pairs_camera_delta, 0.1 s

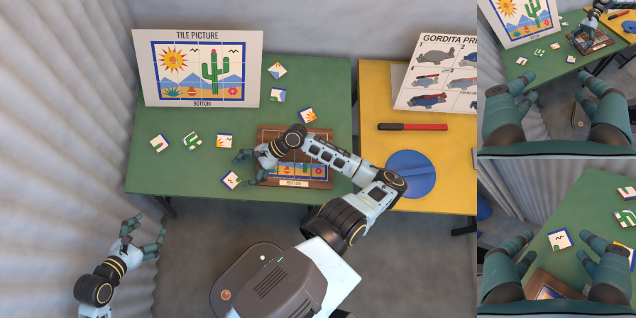R 18 43 1332, -71 51 49, -44 -86 26, 66, tips 19 -41 131, 19 41 131, -19 41 131, -19 -41 131. L -244 192 1093, 41 -51 75, 86 49 -14, 61, tips 19 39 131, 19 -38 131, -19 -39 131, -19 39 131. Base. Camera 1368, 0 -29 -96

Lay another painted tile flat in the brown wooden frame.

R: position x=-42 y=+17 z=+15 rotation rx=+0.6 ry=-4.5 rz=-16.1 grip=+1 thumb thumb_x=+0 thumb_y=+0 thumb_z=+0 index index_x=+0 index_y=+1 index_z=+0 middle middle_x=+0 middle_y=+1 middle_z=+0 ring ring_x=+0 ring_y=-1 ring_z=+0 | L: position x=+0 y=+0 z=+0 rotation rx=+0.1 ry=+0.1 rz=+0.0 grip=+1 thumb thumb_x=+0 thumb_y=+0 thumb_z=+0 index index_x=+0 index_y=+0 index_z=+0 middle middle_x=+0 middle_y=-1 middle_z=+0 ring ring_x=+0 ring_y=+0 ring_z=+0 | base forward=+0 left=+0 turn_left=+0.0
